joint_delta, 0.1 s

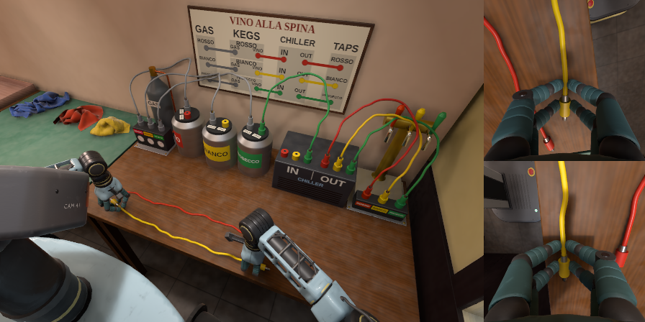R joints 40 49 -61 123 58 -97 63, 366 -165 32, 0 0 -100, 100 2 -1, 3, tips 18 -11 130, 19 9 130, -19 13 131, -19 -14 131. L joints 6 77 -21 112 72 -81 11, 386 392 31, 0 0 -100, -96 27 0, 3, tips 19 11 130, 19 -9 130, -19 -12 131, -19 14 131. Torso joints 687. Base. Camera 48 -255 806, 66 27 -70, 37 -93 -1

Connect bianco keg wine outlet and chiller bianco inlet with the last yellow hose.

R524502526525540459514497t500518491i500473483m500469482r500533481 L510534526522544478506497t500482491i500527484m500531482r500469483 B500500500
